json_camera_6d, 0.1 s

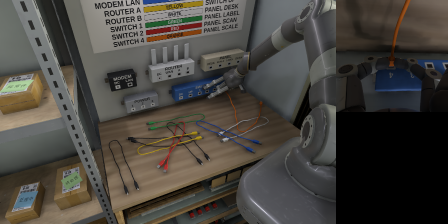R 335 -132 1238, -22 40 89, -92 22 -32, 7, tips 0 -17 157, 30 126 155, 0 13 159, -30 128 153. Base. Camera 711, -4 -81 -59
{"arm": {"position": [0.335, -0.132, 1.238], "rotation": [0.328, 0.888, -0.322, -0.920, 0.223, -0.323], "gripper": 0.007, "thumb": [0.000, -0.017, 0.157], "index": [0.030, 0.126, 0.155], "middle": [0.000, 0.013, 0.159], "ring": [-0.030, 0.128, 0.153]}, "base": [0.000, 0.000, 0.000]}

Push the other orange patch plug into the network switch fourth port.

{"arm": {"position": [0.333, -0.139, 1.242], "rotation": [0.317, 0.904, -0.287, -0.921, 0.221, -0.320], "gripper": 0.000, "thumb": [0.000, 0.002, 0.145], "index": [0.030, 0.127, 0.155], "middle": [0.000, -0.017, 0.138], "ring": [-0.030, 0.128, 0.152]}, "base": [0.000, 0.000, 0.000]}
